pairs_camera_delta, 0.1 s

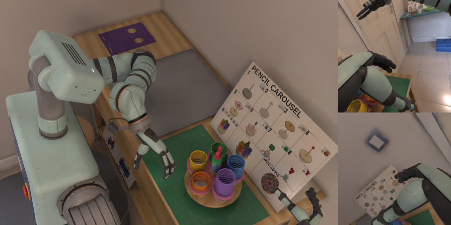R 285 181 838, -22 -69 69, 91 11 40, 81, tips 13 -10 103, 18 89 104, 3 90 105. L -47 154 979, -15 91 39, -94 -26 23, 71, tips 12 3 104, 18 -81 105, 4 -81 105. Base. Camera 1116, 1 -66 -75

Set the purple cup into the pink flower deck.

R: position x=+0 y=+0 z=+0 | L: position x=-23 y=-3 z=-11 rotation rx=-0.6 ry=-0.1 rz=+0.5 thumb thumb_x=+0 thumb_y=-1 thumb_z=+0 index index_x=+0 index_y=+0 index_z=+0 middle middle_x=+0 middle_y=+0 middle_z=+0
